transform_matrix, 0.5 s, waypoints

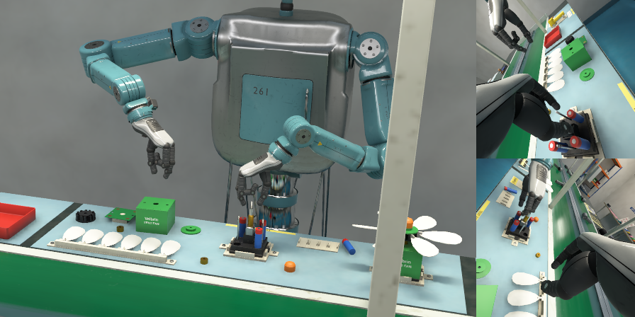R 406 -239 202, 0 0 -100, 47 88 0, 16, tips 15 25 124, 15 68 126, 6 44 74. L 341 -10 129, 0 -2 -100, -37 93 -2, 16, tips 15 -25 124, 16 -69 126, 7 -43 74. Base. Camera 2046 339 810, -93 -21 -31, -24 97 5
right matrix: -0.884 0.467 -0.001 0.406 0.467 0.884 -0.001 -0.239 0.000 -0.001 -1.000 0.202; gripper: 0.016; thumb: 0.015 0.025 0.124; index: 0.015 0.068 0.126; middle: 0.006 0.044 0.074
left matrix: -0.928 -0.373 0.003 0.341 -0.373 0.928 -0.019 -0.010 0.004 -0.019 -1.000 0.129; gripper: 0.016; thumb: 0.015 -0.025 0.124; index: 0.016 -0.069 0.126; middle: 0.007 -0.043 0.074
base: 0.000 0.000 0.000

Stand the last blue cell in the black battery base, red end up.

right matrix: -0.884 0.467 0.000 0.406 0.467 0.884 -0.002 -0.238 0.000 -0.002 -1.000 0.203; gripper: 0.015; middle: 0.006 0.043 0.074
left matrix: -0.981 0.193 -0.009 0.317 0.193 0.981 -0.012 0.085 0.006 -0.013 -1.000 0.133; index: 0.015 -0.068 0.126; middle: 0.007 -0.043 0.075
